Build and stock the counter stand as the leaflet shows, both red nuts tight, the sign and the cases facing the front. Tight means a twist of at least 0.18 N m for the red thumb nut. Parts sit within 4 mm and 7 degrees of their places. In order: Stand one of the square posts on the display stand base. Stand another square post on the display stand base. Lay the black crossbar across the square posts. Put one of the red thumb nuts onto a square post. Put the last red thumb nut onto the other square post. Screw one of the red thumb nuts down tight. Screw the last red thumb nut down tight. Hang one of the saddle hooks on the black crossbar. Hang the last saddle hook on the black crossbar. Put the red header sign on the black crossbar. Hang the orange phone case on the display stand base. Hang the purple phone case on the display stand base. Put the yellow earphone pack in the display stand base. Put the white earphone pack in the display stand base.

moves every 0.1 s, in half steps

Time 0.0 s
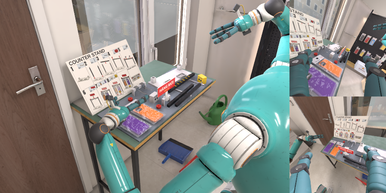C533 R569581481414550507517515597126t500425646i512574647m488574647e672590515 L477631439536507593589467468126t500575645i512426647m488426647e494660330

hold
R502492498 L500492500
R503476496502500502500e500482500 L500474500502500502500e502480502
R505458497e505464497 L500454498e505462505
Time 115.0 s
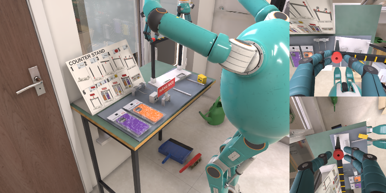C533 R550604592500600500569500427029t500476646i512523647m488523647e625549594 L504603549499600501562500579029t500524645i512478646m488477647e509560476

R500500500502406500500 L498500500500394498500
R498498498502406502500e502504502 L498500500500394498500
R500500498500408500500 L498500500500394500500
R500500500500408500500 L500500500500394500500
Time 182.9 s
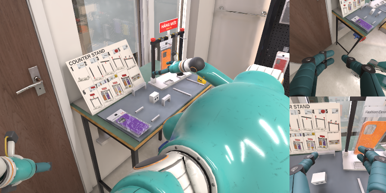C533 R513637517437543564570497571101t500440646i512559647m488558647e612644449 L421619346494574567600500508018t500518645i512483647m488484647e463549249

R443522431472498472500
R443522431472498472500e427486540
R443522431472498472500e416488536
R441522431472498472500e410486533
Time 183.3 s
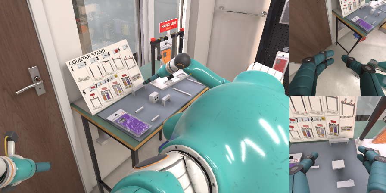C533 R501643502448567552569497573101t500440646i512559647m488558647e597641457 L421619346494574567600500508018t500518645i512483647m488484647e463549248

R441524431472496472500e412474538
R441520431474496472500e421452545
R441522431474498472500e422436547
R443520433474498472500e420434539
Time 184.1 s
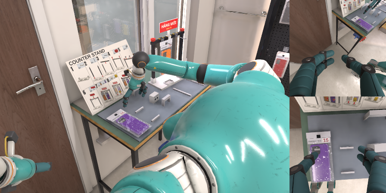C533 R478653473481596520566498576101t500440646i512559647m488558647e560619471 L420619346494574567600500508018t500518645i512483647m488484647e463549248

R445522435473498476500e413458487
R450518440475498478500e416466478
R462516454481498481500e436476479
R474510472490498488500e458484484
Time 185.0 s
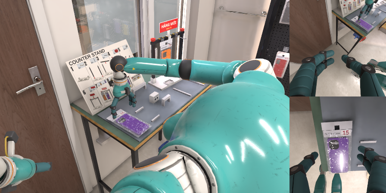C533 R466658458500600500564500577101t500440646i512559647m488558647e540610466 L421619346494574567600500508018t500518645i512483647m488484647e463549248

R500526500
R502548502502500500500
R502556502
R500550500
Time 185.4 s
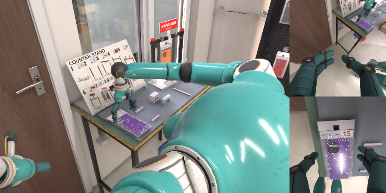C533 R467666459500600501564499577101t500440646i512559647m488558647e541614465 L421619346494574567600500508018t500518645i512483647m488484647e463549249

R498540498
R500530500
R500516502
hold
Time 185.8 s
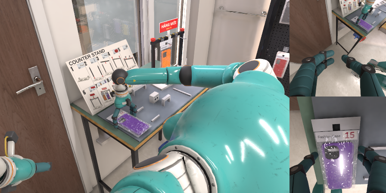C533 R467673458500600501564499577101t500440646i512559647m488558647e541617464 L421619346494574567600500508018t500518645i512483647m488484647e463549248

R500500500
Rt500505500i500496500m500497500
Rt500511500i500488500m500489500
hold
Rt500501500i500500501m500501500
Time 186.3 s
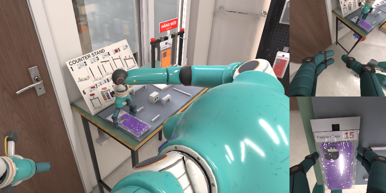C533 R467673458500600501564499577092t500444646i512553646m488554647e541617464 L421619346494574567600500508018t500518645i512483647m488484647e463549248

Rt500507501i500498501m500498501
Rt500513501i500493501m500494501
Rt500515501i500489501m500490501
Rt500515499i500487500m500488500
hold
Rm500488500
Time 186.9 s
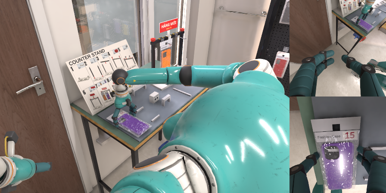C533 R467673458500600501564499577091t500446646i512554647m488554647e541617464 L421619346494574567600500508018t500518645i512483647m488484647e463549248

Rt500515500
hold
Re499514492
Re498524488
Re498526486
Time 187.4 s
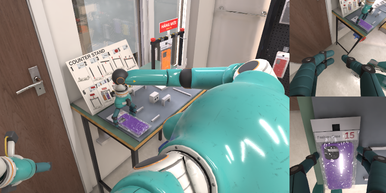C533 R467673458500600501564499577091t500446645i512554647m488554647e541619463 L421619346494574567600500508018t500518645i512483647m488484647e463549248

R502484500
R504458503502498500500
R522448515505492507500
R549452535510486514500
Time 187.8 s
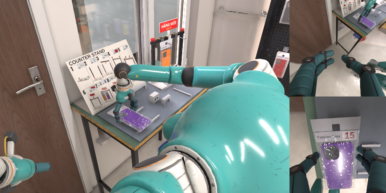C533 R468666460498600503562499578091t500446645i512554647m488554647e544618464 L420619346494574567600500508018t500518645i512483647m488484647e463549248

R571458551513482520500
R580460558517478523500
R584460561517476525500
R584460561517478525500
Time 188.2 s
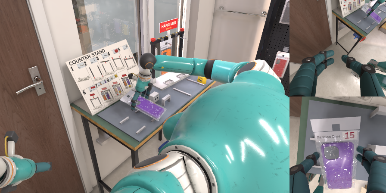C533 R485657472479597513549499587091t500446645i512554647m488554647e569615474 L421619346494574567600500508018t500518645i512483647m488484647e463549248

R584462563516482527500
R582462564516484529500e646470499
R581462566516486531500e646470483
R581464566516490531500
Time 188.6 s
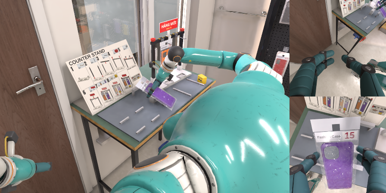C533 R504647488454586521538497593091t500446645i512554647m488554647e601608474 L421619346494574567600500508018t500518645i512483647m488484647e463549248

R574464563516494531500
R564468558514498530500
R559470553512500532500e592474453
R560472557512502532500e581520445
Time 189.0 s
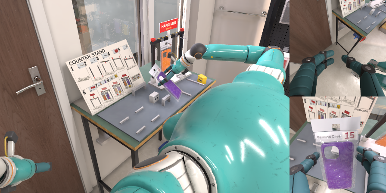C533 R518640500435571529537496593091t500446645i512554647m488554647e626598465 L420619346494574567600500508018t500518645i512483647m488484647e463549248

R563474564511504534500e569544441
R569474571513508534500
R570476573515512533500
R568478575515514533500
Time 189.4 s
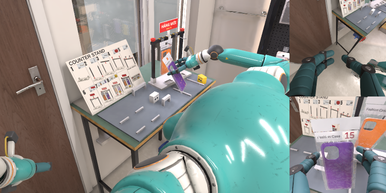C533 R532633516422549540544497590091t500446645i512554647m488554647e639608453 L421619346494574567600500508018t500518645i512483647m488484647e463549248

R569482579516516531500
R569486581518518529500
R567488581518520529500
R565492580518522527500
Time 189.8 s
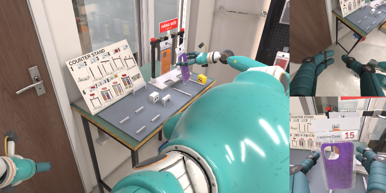C533 R547629534421526555557497582091t500446645i512554647m488554647e641620445 L421619346494574567600500508018t500518645i512483647m488484647e463549249

R563492582519524525500
R563492582519524525500
R555494581517522523500
R536498574514520518500
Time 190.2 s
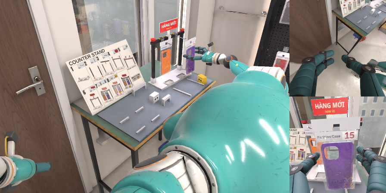C533 R560627552429504570570498571091t500446645i512554647m488554647e632635443 L421619346494574567600500508018t500518645i512483647m488484647e463549249

R511498562510514514500
R487500545505508507500
R478500529
R486500514
